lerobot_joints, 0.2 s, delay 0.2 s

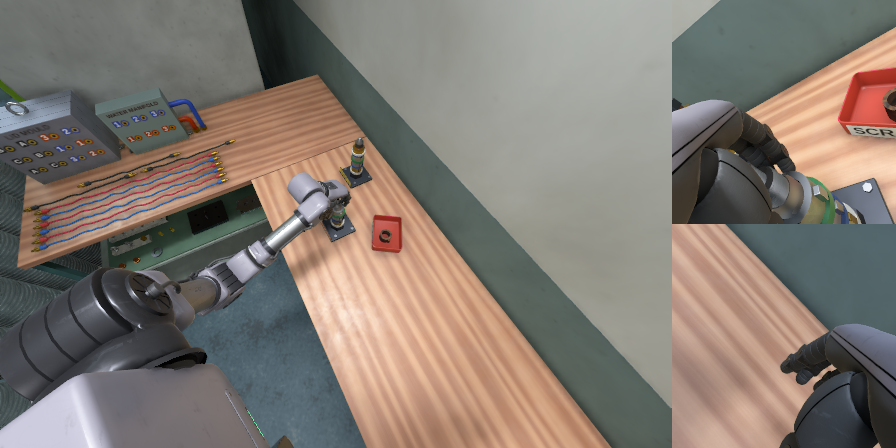R joints -44 44 119 11 -36 35, 291 -414 102, 0 0 -100, 100 0 0, 96, tips 15 -12 123, 26 105 124, 5 106 125, -16 106 122, -40 102 103. L joints 4 20 101 18 -65 4, 512 379 144, 3 0 -100, -100 0 -3, 42, tips 15 -17 124, 23 -74 125, 5 -74 125, -12 -43 55, -28 -40 51. Torso joints 635. Base. Head 48 62. Camera 203 47 879, 31 34 -89, 74 -67 0
{"right_j1.pos": -43.9, "right_j2.pos": 44.3, "right_j3.pos": 119.0, "right_j4.pos": 10.9, "right_j5.pos": -36.1, "right_j6.pos": 35.1, "right_grip.pos": 100, "right_thumb_x.pos": 15.0, "right_thumb_y.pos": -12.0, "right_thumb_z.pos": 123.1, "right_index_x.pos": 25.9, "right_index_y.pos": 105.4, "right_index_z.pos": 124.4, "right_middle_x.pos": 5.0, "right_middle_y.pos": 106.3, "right_middle_z.pos": 125.3, "right_ring_x.pos": -16.1, "right_ring_y.pos": 106.2, "right_ring_z.pos": 121.7, "right_little_x.pos": -39.7, "right_little_y.pos": 102.0, "right_little_z.pos": 103.2, "left_j1.pos": 3.9, "left_j2.pos": 20.0, "left_j3.pos": 100.5, "left_j4.pos": 18.0, "left_j5.pos": -65.3, "left_j6.pos": 3.9, "left_grip.pos": 44, "left_thumb_x.pos": 15.1, "left_thumb_y.pos": -16.7, "left_thumb_z.pos": 124.0, "left_index_x.pos": 23.0, "left_index_y.pos": -74.5, "left_index_z.pos": 125.3, "left_middle_x.pos": 5.0, "left_middle_y.pos": -73.9, "left_middle_z.pos": 125.5, "left_ring_x.pos": -11.8, "left_ring_y.pos": -42.8, "left_ring_z.pos": 55.4, "left_little_x.pos": -27.7, "left_little_y.pos": -39.9, "left_little_z.pos": 51.0, "t1.pos": 635.3, "forward.pos": 0.0, "left.pos": 0.0, "turn_left.pos": 0.0, "pan.pos": 47.8, "tilt.pos": 62.3}

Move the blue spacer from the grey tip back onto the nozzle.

{"right_j1.pos": -43.9, "right_j2.pos": 44.4, "right_j3.pos": 119.0, "right_j4.pos": 10.9, "right_j5.pos": -36.0, "right_j6.pos": 35.2, "right_grip.pos": 100, "right_thumb_x.pos": 15.0, "right_thumb_y.pos": -12.0, "right_thumb_z.pos": 123.1, "right_index_x.pos": 25.9, "right_index_y.pos": 105.4, "right_index_z.pos": 124.4, "right_middle_x.pos": 5.0, "right_middle_y.pos": 106.3, "right_middle_z.pos": 125.3, "right_ring_x.pos": -16.1, "right_ring_y.pos": 106.2, "right_ring_z.pos": 121.8, "right_little_x.pos": -39.7, "right_little_y.pos": 102.0, "right_little_z.pos": 103.2, "left_j1.pos": 4.3, "left_j2.pos": 27.3, "left_j3.pos": 97.5, "left_j4.pos": 25.3, "left_j5.pos": -62.5, "left_j6.pos": 3.9, "left_grip.pos": 65, "left_thumb_x.pos": 15.2, "left_thumb_y.pos": -7.7, "left_thumb_z.pos": 124.1, "left_index_x.pos": 24.3, "left_index_y.pos": -86.5, "left_index_z.pos": 125.3, "left_middle_x.pos": 5.0, "left_middle_y.pos": -85.1, "left_middle_z.pos": 125.5, "left_ring_x.pos": -11.6, "left_ring_y.pos": -40.8, "left_ring_z.pos": 64.5, "left_little_x.pos": -27.3, "left_little_y.pos": -37.9, "left_little_z.pos": 58.8, "t1.pos": 635.2, "forward.pos": 0.1, "left.pos": 0.0, "turn_left.pos": 0.0, "pan.pos": 47.6, "tilt.pos": 62.3}
